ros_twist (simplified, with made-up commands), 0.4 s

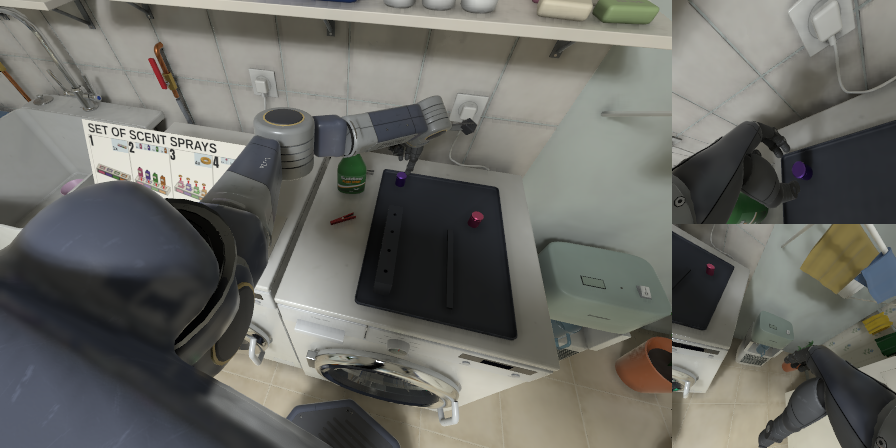R 344 -342 204, 0 0 -100, 100 0 0, 96, tips 15 -12 123, 21 106 124, 4 106 125, -13 107 122, -28 104 102. L 706 295 88, -1 0 -100, -75 -67 0, 42, tips 15 -18 125, 24 -76 125, 6 -75 126, -10 -40 66, -22 -39 60. Base. Head 39 52. Camera 92 47 625, 48 39 -79, 63 -78 0

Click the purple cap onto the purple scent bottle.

right_twist: {linear: {x: 0.000, y: 0.000, z: 0.000}, angular: {x: 0.00, y: 0.00, z: 0.00}}
right_gripper: {position: 0.096}
right_thumb: {thumb_x: 0.000, thumb_y: 0.000, thumb_z: 0.000}
right_index: {index_x: 0.000, index_y: 0.000, index_z: 0.000}
right_middle: {middle_x: 0.000, middle_y: 0.000, middle_z: 0.000}
right_ring: {ring_x: 0.000, ring_y: 0.000, ring_z: 0.000}
right_little: {little_x: 0.000, little_y: 0.000, little_z: 0.000}
left_twist: {linear: {x: 0.003, y: 0.003, z: -0.025}, angular: {x: 0.00, y: -0.02, z: 0.00}}
left_gripper: {position: 0.043}
left_thumb: {thumb_x: 0.000, thumb_y: 0.000, thumb_z: 0.000}
left_index: {index_x: 0.000, index_y: 0.000, index_z: 0.000}
left_middle: {middle_x: 0.000, middle_y: 0.000, middle_z: 0.000}
left_ring: {ring_x: 0.000, ring_y: 0.000, ring_z: 0.000}
left_little: {little_x: 0.000, little_y: 0.000, little_z: 0.000}
cmd_vel: {linear: {x: 0.000, y: 0.000}, angular: {z: 0.000}}
head: {pan: 0.00, tilt: 0.00}
